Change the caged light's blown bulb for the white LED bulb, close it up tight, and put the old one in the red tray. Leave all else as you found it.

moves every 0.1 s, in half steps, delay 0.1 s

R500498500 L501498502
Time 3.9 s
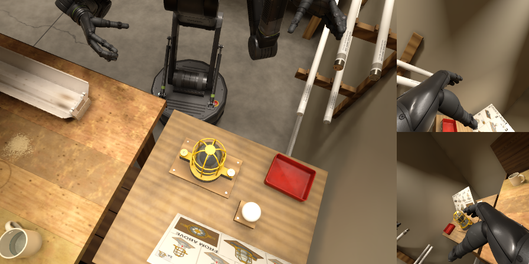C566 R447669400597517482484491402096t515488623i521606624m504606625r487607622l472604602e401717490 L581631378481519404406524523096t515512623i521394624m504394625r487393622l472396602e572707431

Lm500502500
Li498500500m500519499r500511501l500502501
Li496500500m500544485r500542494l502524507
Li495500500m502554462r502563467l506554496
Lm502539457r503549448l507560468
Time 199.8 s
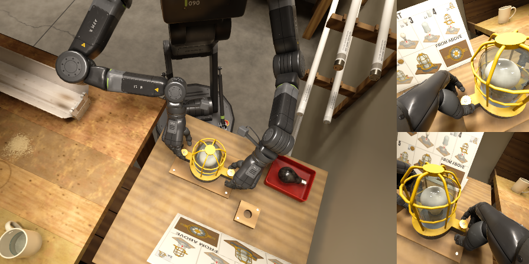C566 R499726331532594486461500408023t516524624i517579626m506544574r490540566l478539560e416674375 L538727306468594514540500592025t523484625i515431625m507456574r490459566l478460559e587689395

R486500485500476500500i500489499 L521494518498474501500t492487498
R498498463500462500500i500492499 L505498539500462500500t498493499
R515496467500458500500 L490498537500458500500t502500500i500499500
R521494485500466500500i500501500e495476492 L480496522500466500500t503503501
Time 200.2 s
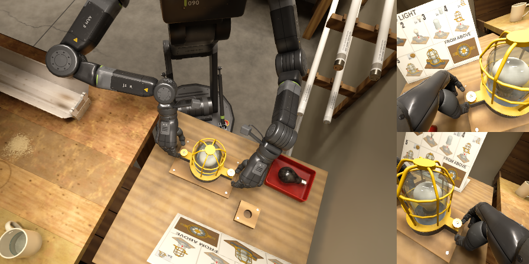C566 R495727329533594491473500404017t515523624i515567625m506544574r490540566l478539560e410671378 L542727307467594509526500597015t511473623i515431625m507456574r490459566l478460559e591693400

R514496496500480500500i500503500 Lt503504501
R504498500i500503500 L495498503500494500500
L501498502
R501498502
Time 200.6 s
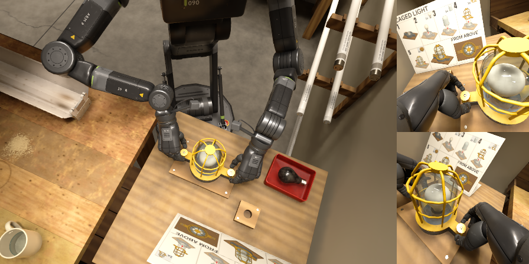C566 R498726327534594496489500401018t515524624i515569625m506544574r490540566l478539560e409667377 L539726310466594504511500599018t515476624i515430625m507456574r490459566l478460559e590697403

Rt500502500i500498500 Lt500497500i500501500
Rt500504500i500496500 Lt500495500i500504500
Rt500504500 Lt500495500
Rt500504500i500496500 Lt500495500i500504500
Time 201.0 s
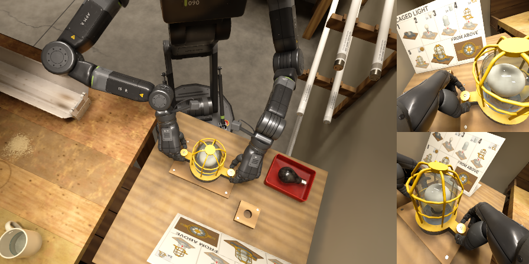C566 R498726327534594496489500401015t515526624i515567625m506544574r490540566l478539560e409668377 L539726310466594504511500599014t515473624i515432625m507456574r490459566l478460559e590697403

Rt500504500i500496500 Lt500496500i500504500
Rt499499500i500496500 Lt500501500i500504500
Rt500508498i501492498m500500499r500500499l501500499 Lt501495499i501504499r500500499
Rt502517495i503484495m500500497r500500497l501500497 Lt501484495i502513496m500500498r500500497l501500498
Rt503525491i504477491 Lt502475491i503521492m500500497
Rm500500497r500500497l501500497 Lt502474491i503522492m500500497r500500497l501500497
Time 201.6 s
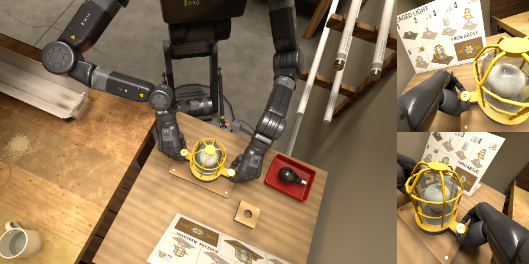C566 R498726327534594496489500401011t515529624i515564625m506544573r490540565l479539558e409668377 L539726310466594504511500599010t515471624i516435625m507456573r490459565l479460559e590696403

R501498502500504500500t503525491i504477491m500500497r500500497 L501498502500502500500t502475491i504523491m500500497r500500497
R501496502500516500500m500500497l501501498 L500498500500514500500m500500497r500500497l500500498
R502496503500528500500m500500497r500500497l500500498 L500498500500528500500m500500497r500500497l500500498
R503496505500536500500 L500498500500538500500m500500497r500500497l500500498
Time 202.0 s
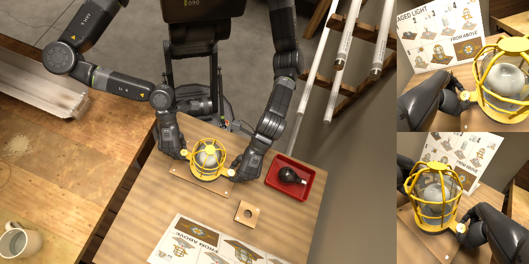C566 R498727327534594495485500401009t515530624i518564625m506544569r490540561l479539555e410668377 L539726310466594505514500599009t515470624i515436625m507456569r490460561l479460556e590696403

R502498503500538500500m500500497r500501497l500500498 L500498500500540500500
R502498503500540500500 L498498501500540500500m500500497r500499497l500499498
R500498504498540501500t508524492i501476490m500500497r500501498l500501498 L496498500499538503500t501478492i504520493m500500497l500499498
R500498504498540501500e541520486 L496498500501540502500t501476491i504523492
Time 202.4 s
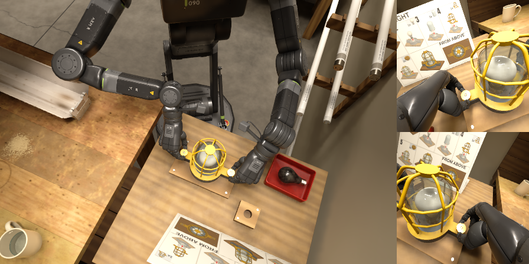C566 R498727328532594487462501408009t512530623i519564625m506544566r490541558l479539553e415673375 L540727309469594513538500592008t516469624i515436625m507456566r490460558l479460553e591691398

R500498504498536501500 L495498503500538500500m500499498r500499499l500499499
R498496504500524500500t507523492m500501498r499501499l500501499 L493496504500526500500l500499499
R496496505500512500500 Li504523491r500499499
hold
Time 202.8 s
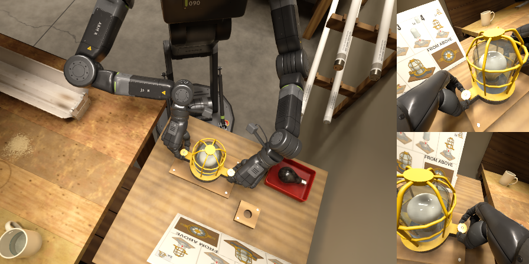C566 R499727327528594480442500419008t514531624i519564625m507544563r490541557l478540551e422676373 L540727309472594520558500581009t516469624i515436625m507455563r490458557l478459551e588686393

Rt508523492r500501499l500501500
hold
Rt504512497i499487496 Lt500488496i502512496
Rt499500500i500499500r500499500l500499500 Lt500499500i500500501
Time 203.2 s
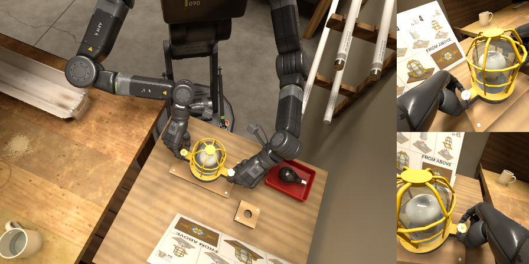C566 R499727328528594480441500419009t515531624i519564625m507545562r490542556l478542551e423677373 L540727309472594520559500581009t516469624i515436625m507455563r490458556l478458551e588686393

Rt499499500i500501500 Lt500501500i500499500
R498498504t500499500i501501500 L496498505t500501500i500499500
Rt500499500i500501500 Lt500501499i500499499
Rt500498500i500502500 Lt501502500i500498500
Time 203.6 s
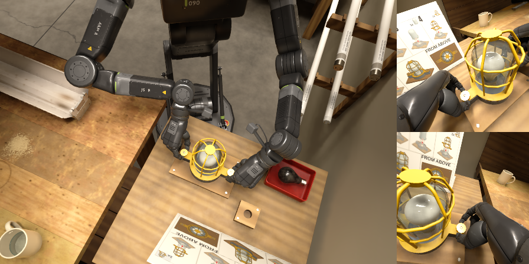C566 R498726328528594479441500420012t514528624i519566626m507545562r490541556l478541551e422677373 L539726310472594520559500581013t515472624i515433625m507455563r490458556l478458551e588686393

Rt500490500i499509500m500499504r500500503l501500501 L501498502t500510500i500491500m500501504r500500503l500501503
Rt501488500i498511500m500498507r500499504l501499505 Lt500512500i500490500m500501506r500501504
Rt501491500i497507499m500499508r500499507l501499504 Li500493500m500500506r500503505l501502506
Ri497503499m500500506l501498504 Lt500504500m499500506r500501505l500501503
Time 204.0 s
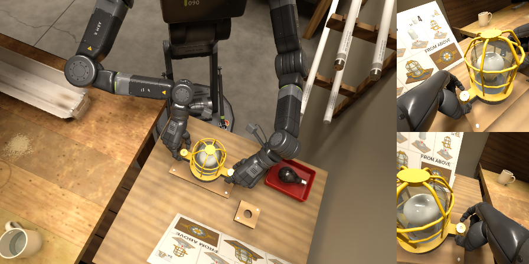C566 R498727328528594480441500420024t514520624i518575626m507544566r490541559l478540553e422677373 L539726310472594520559500581024t515480624i515425625m507456566r490458559l478459553e588686393

Rm500500505r500500504l501499504 Lm499500505r500500504l500500503
Rr500500502l500500504 Lm500501504r500499503l500500502
R501484502r500500502 L501486502r500500502
R498462501 L504464500m500500501r500500502
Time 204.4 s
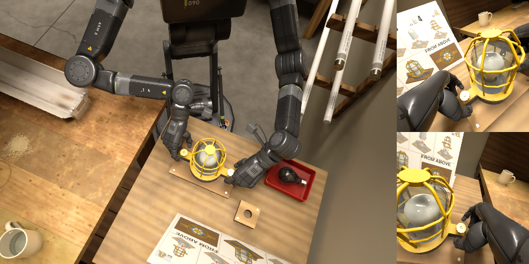C566 R498727328528594480441500419029t515516624i516577625m507543574r490540564l479539558e423677373 L539727310472594520559500581029t515484624i515423625m506456573r490459564l478460558e588686393

R485440502497496502500r500500501 L521444489493500500500l501500501
R459430506493488507500e453456503 L550438474485498498500
R431430510490480511500e421444521 L572442460477498498500
R410434514487474513500e400440543 L580446455476498499500
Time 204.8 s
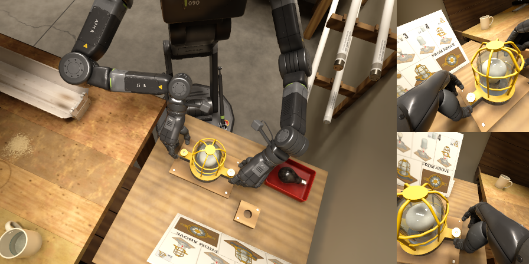C566 R495717328527594479443497418030t515516624i516577625m507543574r490540566l478539559e418672373 L543718307473595516559503581029t515484624i515423625m506457574r490459566l479460559e591684392

R396440515483470515500e387436565 L575454458477500500500
R395444516483470515500 L555464468481500500500
R407450513485474514500 L537476480487500498500
R429460511487480510500
